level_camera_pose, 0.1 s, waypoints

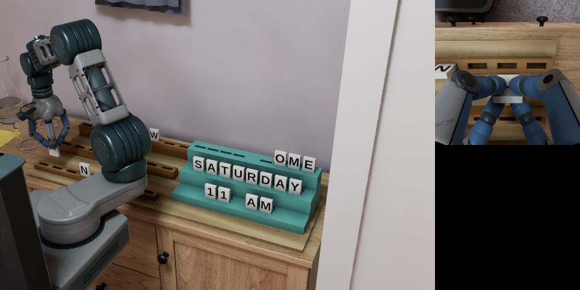R -524 790 1367, 0 100 0, -35 0 94, 15, tips 0 -15 158, 16 0 157, 0 18 157, -18 0 158. Base. Camera 917, -1 51 86, 100 1 0
R369697592500600500465500594015t500500500i500500500m500500500r500500500 B500500500

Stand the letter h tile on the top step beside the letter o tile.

R369695592500600500465500593001t500508496i490500495m500488495r512500494 B501500500
